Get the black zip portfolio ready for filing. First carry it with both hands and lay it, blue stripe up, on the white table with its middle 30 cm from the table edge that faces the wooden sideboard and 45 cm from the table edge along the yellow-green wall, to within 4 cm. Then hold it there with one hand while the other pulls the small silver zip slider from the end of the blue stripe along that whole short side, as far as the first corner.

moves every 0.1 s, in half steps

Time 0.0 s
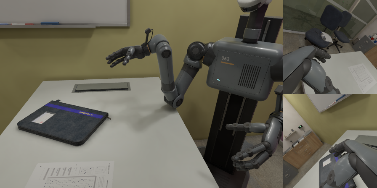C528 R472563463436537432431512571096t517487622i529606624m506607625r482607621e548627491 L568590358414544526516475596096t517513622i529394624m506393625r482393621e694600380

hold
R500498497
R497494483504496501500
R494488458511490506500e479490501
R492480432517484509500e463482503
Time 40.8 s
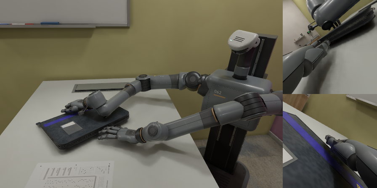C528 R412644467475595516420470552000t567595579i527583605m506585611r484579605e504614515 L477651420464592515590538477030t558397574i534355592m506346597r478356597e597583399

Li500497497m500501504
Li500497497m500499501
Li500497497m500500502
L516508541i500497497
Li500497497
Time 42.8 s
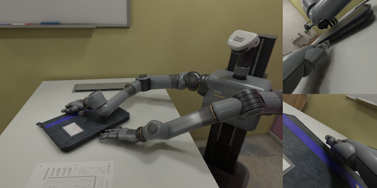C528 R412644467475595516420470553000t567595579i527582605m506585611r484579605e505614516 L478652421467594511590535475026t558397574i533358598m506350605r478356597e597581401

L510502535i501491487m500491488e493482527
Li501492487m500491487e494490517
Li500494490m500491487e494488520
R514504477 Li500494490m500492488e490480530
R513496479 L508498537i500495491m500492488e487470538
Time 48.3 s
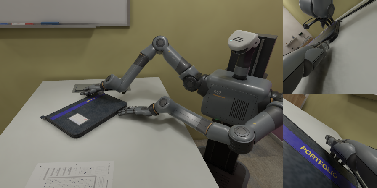C528 R424644516473595516417469545000t567595579i527581605m506585611r484579605e528561533 L494653469470595508591531474028t558397574i533358596m506348602r478356597e599620398

R520498489 L486498525e484482521
R511500492500504500500 L480500500501504501500e487466504
R507502496499510499500i500496499 L479502482500512500500e493452490
R508502497499518499500i499493498 L468504462499522496500m500498497e493432490
R510502499500526500500i499492498r500497500 L455502449499528496500e489418500
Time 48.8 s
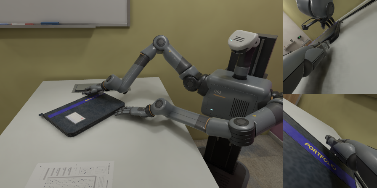C528 R427644516475595518421470554000t567595579i528586606m506585611r484582606e528560533 L488653465469594512588533466027t558397574i533358597m506349604r478356597e597611398

R508502497501532501500i499491498r500496500 L449498449i500501501m500497496e486434514
R508502494501534501500i499490497r500495499 L452498458499498496500
R507502490500532500500i499490497 L455498469497490497500m500496496
R503502489500530500500i499491497 L453498470497488497500m500498497
R496502487500520500500i499491497 L463500483497492497500i500497498m500499499
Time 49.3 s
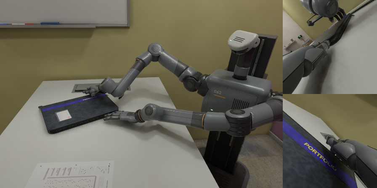C528 R427644515481595524441469574000t567595579i527583605m506585611r484579605e521573537 L476652453468594511589534469027t558397574i533361600m506346600r478356597e594604402

R492502489i499491497r500497500 L477502494m500501501
R490502487i499491498 L487500501497500497500i500496497
R490502487i499491498 L489500503497500497500i501496495m500501502
R492502494r500499500 L496500501i500496496
R492502503i499491498 L504500499499500499500i501495494
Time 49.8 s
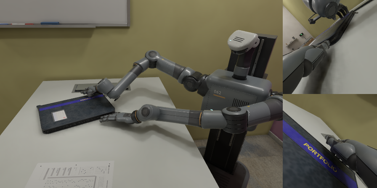C528 R424644515482595524442469575000t567595579i527579604m506585611r484577605e518584540 L473652452469594511590533471027t558397574i533360600m506347601r478356597e592603406

R493500510r500501500 L510498493i501494493e503488489
R493494516i500496499r500502500 L511494486497500500500m500500499e506478483
R493478516i500499500 L510482487i501495494e504466484
R494462511i500505502e504480496 L508474492i500498497m500500499e503460492
R500446503i501507502e514448480 L503466497i500500499e500462500
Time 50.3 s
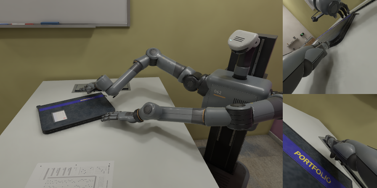C528 R422640518481595524441470575000t567595579i527576604m506585611r484578605e518581539 L475648449469595509590533471030t558397574i534354593m506347601r478356597e593597403

R506430492e518434473 L497466503i500502503
R514434475e513452479 L499470507i500503503
R516448470e507476490 L497482506
R510474482e503490497 L496492504
R503492494e500498500
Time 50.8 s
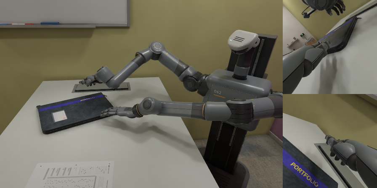C528 R425626513481595525441469575000t567595579i527581604m506585611r484578605e522570535 L474643450469595510590533471028t558397574i533358596m506347601r478356597e593592405

Re499502499
hold
hold
Rt506493505i500502506m500497499
Rt512468521i500509516m500485495r501492497
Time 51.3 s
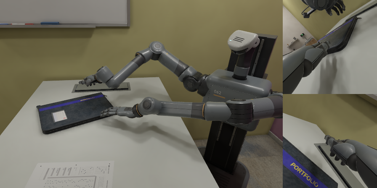C528 R425626513481595525442469575000t570592582i527582608m506583610r484578605e522570535 L474643450469595510590533471028t558397574i533358596m506347601r478356597e593593405

Rt499437538i501518519m500469485r502478489
Rt465414540i502519513m500464474r503465473
Rt445421525i501511505m500476474r502470469
Rt454450508i501506500m500489483r501484476
Rt475474497m500498491
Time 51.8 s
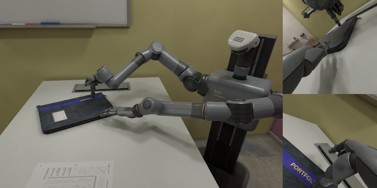C528 R425626513481595525441469575064t527494624i529604624m506546580r487541572e522570535 L474643450469595510590533471028t558397574i533358596m506347601r478356597e593593405

Rt487490497m500498494r500499494
Rt492495498r500499496
L500498500e501514496
Le501536490
Rr500500499 Le501544493
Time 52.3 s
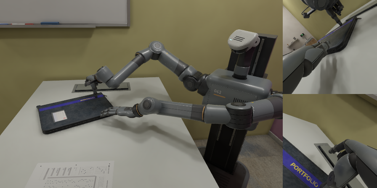C528 R425626513481595525441469575070t517487622i529604624m506544575r487540567e522569535 L474643450469595510590532471028t558397574i533358596m506347601r478356597e593596404

Rt500507502i500498501 L500500500e500544497
R507500501496502501500t500513502i499493501 L500502506e497528503
R514494509489506503500t500517502i499489501 L499500507e497506506
R528492520482512504500t500513500i499488500 L499500513501502501500e497496508
R537492525475516506500t500510499i499490499 L497504517503502503500e496494510
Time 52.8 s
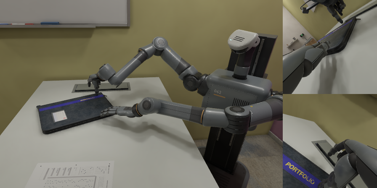C528 R429625515480597516447476581046t517504624i528591625m506544575r487540567e526563534 L473643452469594511590533470028t558397574i533358596m506347601r478356597e593602405

R541492527472518506500t500510500i499490500 L499506518501502504500e496492507
R541494527472518506500t500513500i499489500e552468513 L497510517e497496508
R540494528472518506500t500514500i499488500e549480524 L497512514501502501500e496504510
R540494528470518504500t500510500i499489500e549484530 L497514514501502501500e497508508
R541496527472516506500t500507500i499488500e549488533 L499516510e499516507
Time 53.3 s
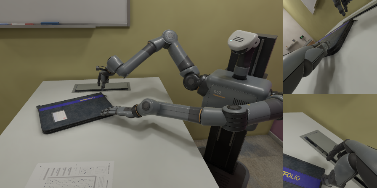C528 R440624522475597492462498593022t517521624i526574625m506544575r487540567e540554539 L473647457467594512588535469028t558397574i533358596m506347601r478356597e592601407

R541500527472516506500t500506500i500494500e549494533 L500518506e499522504
R535510521475516506500t500501500i500494500e540502531 L500516503501500501500e500524503
R525524517479514504500t500503500e525510528 L499514501e501522501
R513532510487508501500t500503499i500494499m500500499e508518523 L500514500i500501502m500501502
R503534503t500501500i500499500e496516513 L500512500i500501502m500501502
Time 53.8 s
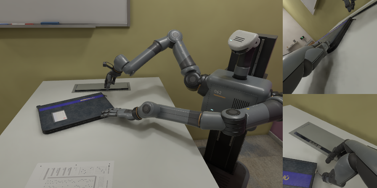C528 R446629526470592477473515595012t517526623i525565625m506544575r487540567e549555547 L472650457465593512588537470030t558397574i534356594m506345599r478356597e592607408

R499524499t500501500 L500510500i500501502
Li500502503m500503504
Li500502503m500503504
Li500502502m500504505
Rt500499500i500501500 Li500502503m500505505
